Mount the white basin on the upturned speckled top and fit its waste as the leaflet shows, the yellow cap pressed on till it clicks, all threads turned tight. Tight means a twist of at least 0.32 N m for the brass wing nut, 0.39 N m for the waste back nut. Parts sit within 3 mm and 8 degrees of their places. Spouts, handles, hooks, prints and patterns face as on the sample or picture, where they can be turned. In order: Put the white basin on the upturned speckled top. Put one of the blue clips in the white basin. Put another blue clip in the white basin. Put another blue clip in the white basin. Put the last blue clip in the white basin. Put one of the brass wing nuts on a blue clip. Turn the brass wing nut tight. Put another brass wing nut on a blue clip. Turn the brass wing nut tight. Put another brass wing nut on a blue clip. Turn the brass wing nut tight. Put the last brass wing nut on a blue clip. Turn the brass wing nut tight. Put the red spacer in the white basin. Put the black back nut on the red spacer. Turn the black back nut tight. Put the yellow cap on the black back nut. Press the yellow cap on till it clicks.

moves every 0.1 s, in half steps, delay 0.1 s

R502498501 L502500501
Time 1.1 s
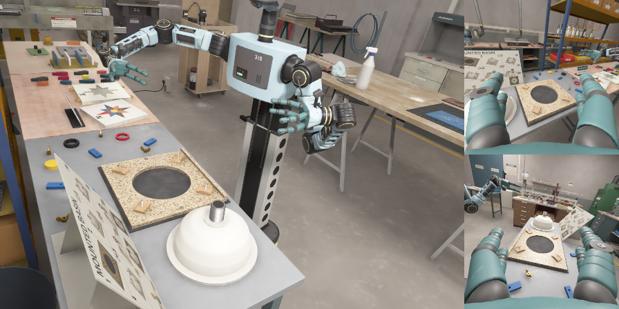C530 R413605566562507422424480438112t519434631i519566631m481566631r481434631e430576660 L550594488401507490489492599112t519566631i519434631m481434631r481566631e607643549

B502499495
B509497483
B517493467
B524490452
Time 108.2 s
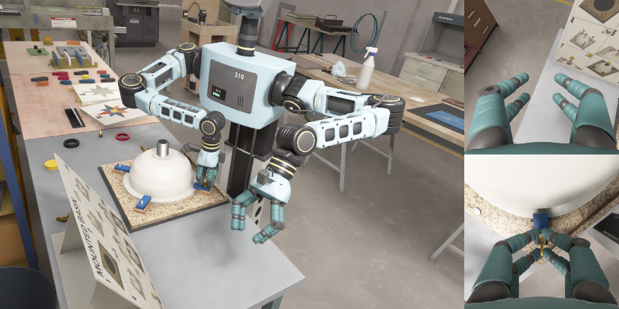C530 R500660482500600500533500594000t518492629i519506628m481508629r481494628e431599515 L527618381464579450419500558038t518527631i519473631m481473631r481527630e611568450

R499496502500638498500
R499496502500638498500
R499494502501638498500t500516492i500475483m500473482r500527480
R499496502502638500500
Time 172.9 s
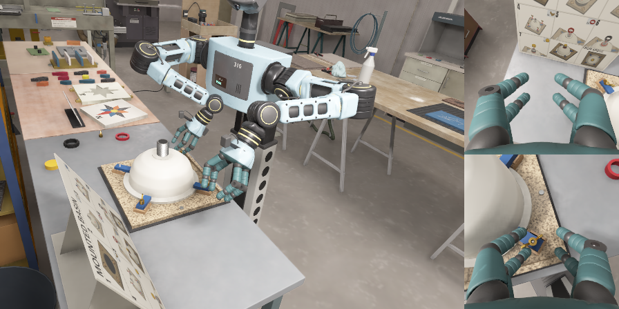C530 R469658533446582482469500595044t519470631i519530631m481529631r481475630e431581555 L507618413458579455427500569038t518527631i519473631m481473631r481527630e600568471

R432500517r500495501
R444500539r500496501
R463500552r500499500
R495498557r500501500
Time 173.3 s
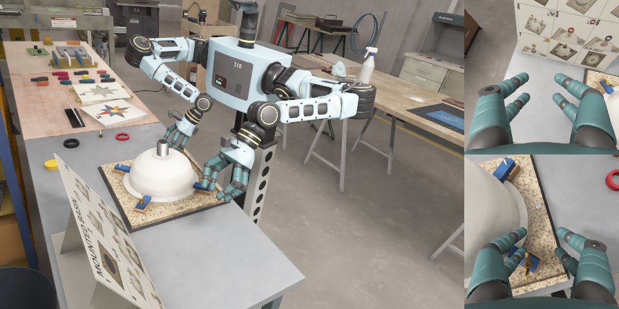C530 R459658533446582482469501595044t519470631i519530631m481529631r481467632e423578563 L507618413458579455427500569038t518527631i519473631m481473631r481527630e600568471

R523498552r500503499
R550498535r500505499
R565498515r500506499
R569498489r500506500
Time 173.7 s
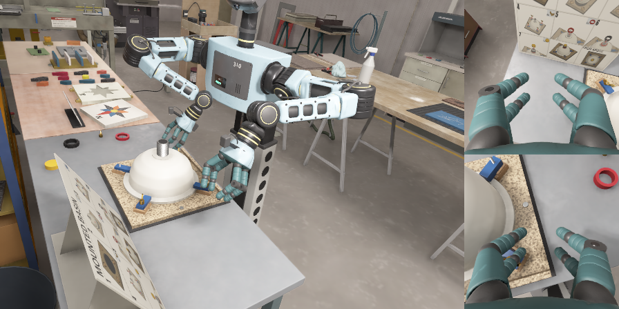C530 R460658541446582482469501595044t519470631i519530631m481529631r481466631e423579563 L507618413458579455427500569038t518527631i519473631m481473631r481527630e600568471

R560500469e555504447
R536500454e548482459
R508502449500500500500e526476479
R476502454r500497500e497476503 Le498500499
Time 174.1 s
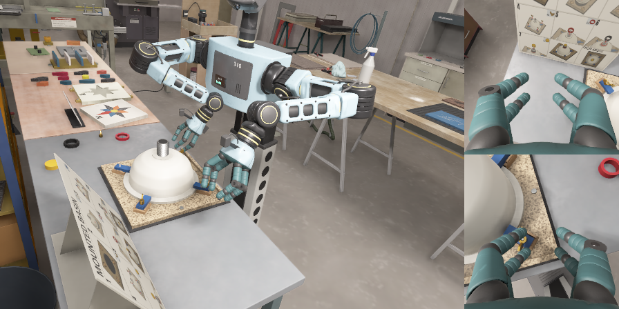C530 R470658538445582482469500595044t519470631i519530631m481529631r481474631e431581555 L507618413458579455427500569038t518527631i519473631m481473631r481527630e600568471

R453502468r500496500e473478523
R436500491r500494501e462474536
R431502513r500494501
R441500537r500496501
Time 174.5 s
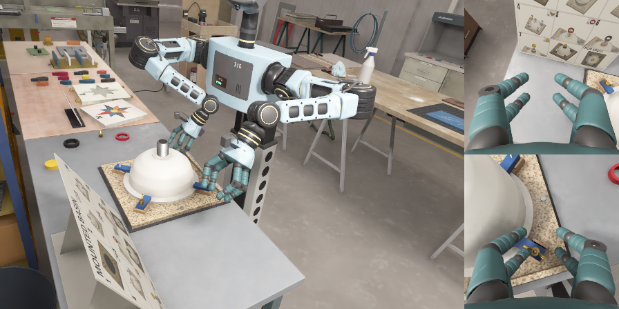C530 R464658531446582482469500595044t519470631i519530631m481529631r481472631e429577557 L507618413458579455427500569038t518527631i519473631m481473631r481527630e600568471

R461500551
R491498558
R519498553r500503500
R546498538
